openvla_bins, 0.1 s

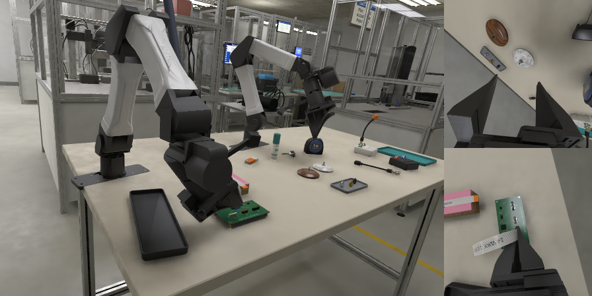R 36 113 605, 41 71 57, 58 29 -77, 0. L 329 -51 1021, 24 95 -22, 32 14 94, 75. Camera 330, 10 -95 -29

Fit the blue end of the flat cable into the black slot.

129 126 127 128 129 126 0 128 128 128 128 128 128 255
